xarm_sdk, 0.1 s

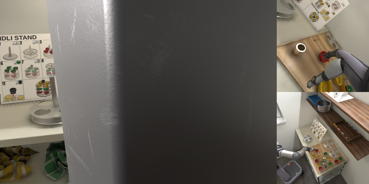R 449 -309 72, 0 0 -100, 97 -26 0, 81, tips 13 -9 104, 19 88 105, 5 83 105, -8 34 55. Base. Camera -207 143 384, 79 -50 -35, -54 -84 0
arm.set_servo_cartesian([449.0, -308.9, 72.1, 180.0, -0.2, 74.9])
arm.set_gripper_position(850)
arm.move_thumb(13.3, -9.1, 103.7)
arm.move_index(18.7, 87.9, 104.6)
arm.move_middle(4.9, 83.4, 105.4)
arm.move_ring(-8.4, 34.0, 55.4)
base.move(0.0, 0.0, 0.0)

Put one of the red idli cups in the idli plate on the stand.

arm.set_servo_cartesian([449.0, -308.8, 72.1, 179.9, -0.2, 74.9])
arm.move_thumb(12.9, -9.5, 103.9)
arm.move_index(20.2, 89.3, 104.6)
arm.move_middle(5.6, 90.1, 105.7)
